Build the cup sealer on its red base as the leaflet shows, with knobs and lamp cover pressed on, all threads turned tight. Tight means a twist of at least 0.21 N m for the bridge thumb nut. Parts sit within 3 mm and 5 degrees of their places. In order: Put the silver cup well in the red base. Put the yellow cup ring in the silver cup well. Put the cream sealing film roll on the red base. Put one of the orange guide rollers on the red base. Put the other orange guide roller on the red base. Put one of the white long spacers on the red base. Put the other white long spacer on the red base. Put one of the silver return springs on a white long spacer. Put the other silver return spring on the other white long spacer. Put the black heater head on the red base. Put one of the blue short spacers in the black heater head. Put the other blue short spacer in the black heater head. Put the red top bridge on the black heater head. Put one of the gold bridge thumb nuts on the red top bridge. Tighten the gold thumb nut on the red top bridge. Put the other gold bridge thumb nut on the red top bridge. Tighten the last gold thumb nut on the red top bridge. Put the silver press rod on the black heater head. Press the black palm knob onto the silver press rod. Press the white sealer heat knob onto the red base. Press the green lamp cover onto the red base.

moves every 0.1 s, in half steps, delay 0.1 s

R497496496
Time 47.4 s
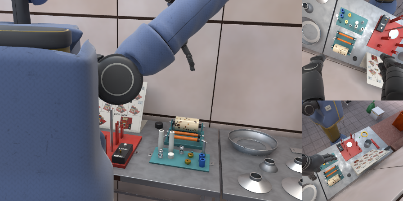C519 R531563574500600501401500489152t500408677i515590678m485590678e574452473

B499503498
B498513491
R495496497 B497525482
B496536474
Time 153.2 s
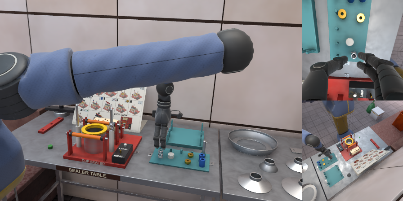C519 R518642524500600500478500402026t500475677i515524678m485523678e552521428

hold
hold
hold
R497494499
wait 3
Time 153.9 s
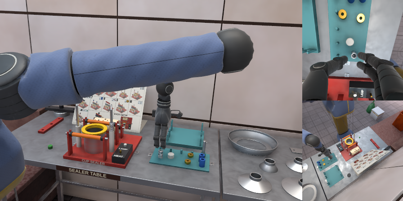C519 R518641525500600500478500402026t500475677i515524678m485523678e552521428

R498512497
R497526495
R498532497e504526502
R497530499502500499500e504534502
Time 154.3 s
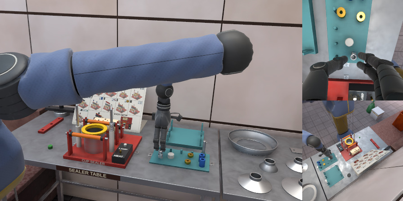C519 R518646524500600500478500402026t500475677i515524678m485523678e552522428

R498524497e503526501
R498516497e501516502
hold
hold
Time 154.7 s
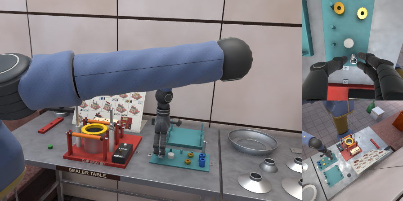C519 R518651524500600500478500402026t500475677i515524678m485523678e553527429

R497496499
hold
Rt500505500i500495500m500496500
Ri500494500m500495500
Rt500505500m500495500
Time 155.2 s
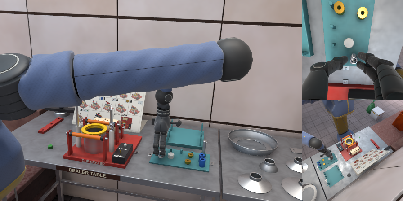C519 R518651524500600501478501402023t500477677i515522678m485522678e553527429

Rt500505500i500494500m500495500
Rt500505500i500494500m500495500
Rt500505500i500494500m500495500
Rt500501500i500499500m500494500
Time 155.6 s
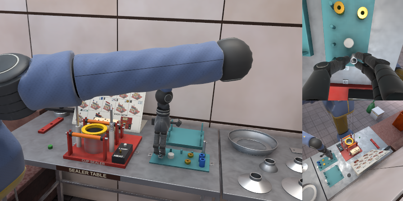C519 R518651524500600501478501402011t500482677i515516679m485516678e553527429

Rt500503498i500497498m500498499
Rt500507497i500494497m500496498
Rt500510496i500492497m500495497
R497494499t500508497i500494498m500496498
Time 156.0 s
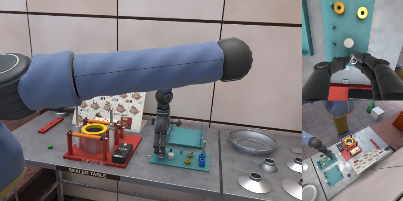C519 R518651524500600501478501402010t500483677i515515678m485515678e553527429

R497480499
R497462499m500495498
R497432499
R497406499
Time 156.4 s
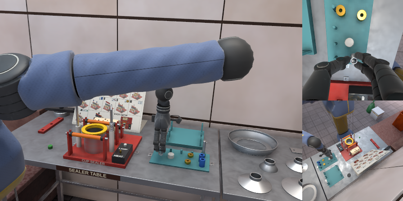C519 R518646524500600501478501402009t500483676i515515678m485515678e553527428

R494394499t500508497i500493498e498470485
R490394499t500509497m500494498e495462492
R487400501t500510496i500492497m500493497
R481406503e492464505
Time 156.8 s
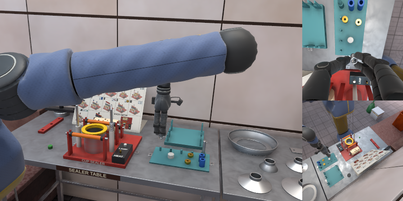C519 R517623524500600502478502402009t500484676i515515679m485515678e553520423

R470406505e486444511
R458406508e481428514
R443410507e477426519
R434418508e474432526
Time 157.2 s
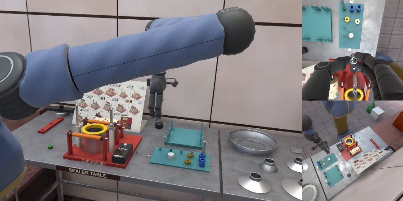C519 R510603525500600501478501402008t500484676i515515678m485515678e550508425

R425430512e467422530
R416440513e465424534
R410448514e468442539
R407458514e471460544
